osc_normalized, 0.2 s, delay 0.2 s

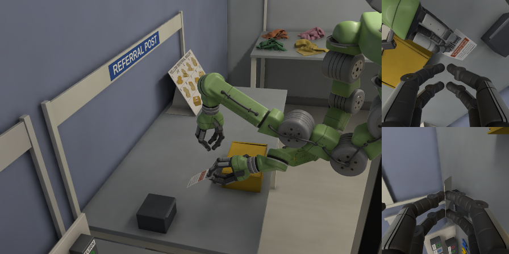R 573 -25 945, 92 -19 -35, -32 16 -93, 0, tips 18 -6 146, 18 5 146, -18 6 146, -18 -6 146. L 578 -69 1048, 5 -11 -99, 93 36 1, 3, tips 18 9 146, 18 -9 147, -18 -9 147, -18 9 147. Base. Camera 566 1065 1763, 6 -87 -49, -100 -4 -6

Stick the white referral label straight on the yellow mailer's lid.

[-0.219, -0.228, 0.034, -0.020, -0.016, -0.003, 1.00, 0.000, 0.000, 0.000, 0.000, 0.000, 0.000, 0.000, 0.000, 0.000, 0.000, 0.000, 0.000, -0.032, -0.057, -0.022, 0.019, 0.010, -0.084, 0.95, 0.000, 0.000, 0.000, 0.000, 0.000, 0.000, 0.000, 0.000, 0.000, 0.000, 0.000, 0.000, 0.000, 0.000, 0.000]
